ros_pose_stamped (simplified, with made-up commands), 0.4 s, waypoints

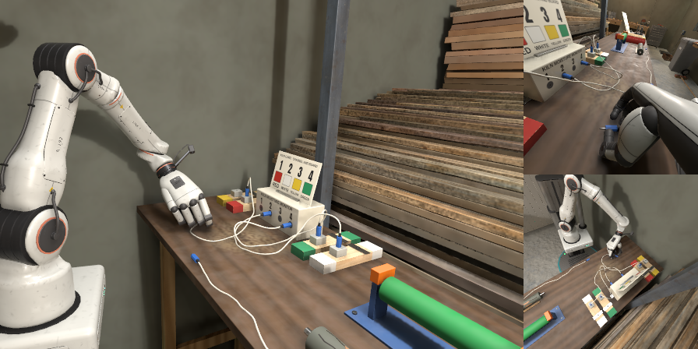R 480 291 3, 41 9 -91, 19 -98 -1, 13, tips 24 42 155, 25 91 157, 8 62 104, -14 57 92, -31 57 81. Base. Camera 266 -809 443, 33 91 -24, 94 -33 5
pose: {position: {x: 0.4797, y: 0.2912, z: 0.0026}, orientation: {x: -0.972, y: -0.095, z: -0.213, w: 0.024}}
gripper: {position: 0.0126}
thumb: {thumb_x: 0.0241, thumb_y: 0.0425, thumb_z: 0.1546}
index: {index_x: 0.0247, index_y: 0.0910, index_z: 0.1570}
middle: {middle_x: 0.0085, middle_y: 0.0617, middle_z: 0.1042}
ring: {ring_x: -0.0139, ring_y: 0.0575, ring_z: 0.0924}
little: {little_x: -0.0311, little_y: 0.0568, little_z: 0.0812}
base: {forward: 0.0000, left: 0.0000, turn_left: 0.000}

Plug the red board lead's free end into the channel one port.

pose: {position: {x: 0.4763, y: 0.3023, z: 0.0236}, orientation: {x: -0.972, y: -0.099, z: -0.213, w: 0.026}}
gripper: {position: 0.0196}
thumb: {thumb_x: 0.0241, thumb_y: 0.0376, thumb_z: 0.1546}
index: {index_x: 0.0238, index_y: 0.0955, index_z: 0.1569}
middle: {middle_x: 0.0083, middle_y: 0.0620, middle_z: 0.1048}
ring: {ring_x: -0.0140, ring_y: 0.0574, ring_z: 0.0932}
little: {little_x: -0.0302, little_y: 0.0568, little_z: 0.0832}
base: {forward: -0.0001, left: 0.0001, turn_left: 0.000}
